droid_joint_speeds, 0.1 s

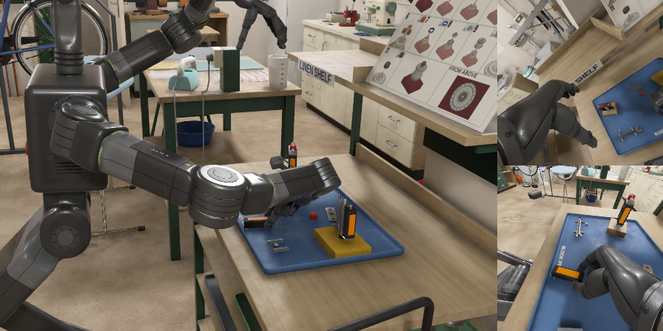R joints 76 43 -82 74 125 -77 -43, 458 -168 22, -49 12 -86, 25 97 0, 7, tips 15 30 124, 16 61 125, 7 43 70, -10 40 62, -21 39 57. L joints 116 14 -59 80 69 -113 57, 498 47 425, 0 0 -100, -100 0 0, 96, tips 15 12 123, 21 -106 124, 4 -106 125, -13 -107 122, -28 -104 102. Torso joints 263. Base. Camera 82 -1329 638, 25 90 -36, 96 -27 1

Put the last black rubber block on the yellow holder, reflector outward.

[0.29, 0.15, -0.13, 0.33, -0.03, 0.14, 0.28, 1.00, 0.000, 0.000, 0.000, 0.000, 0.000, 0.000, 0.000, 0.001, -0.015, 0.001, -0.001, -0.014, 0.000, 0.000, 0.000, -0.02, 0.01, 0.00, 0.02, 0.00, 0.01, 0.01, 0.00, 0.000, 0.000, 0.000, 0.000, 0.000, 0.000, 0.000, 0.000, 0.000, 0.000, 0.000, 0.000, 0.000, 0.000, 0.000, 0.008, 0.000, 0.000, 0.00]
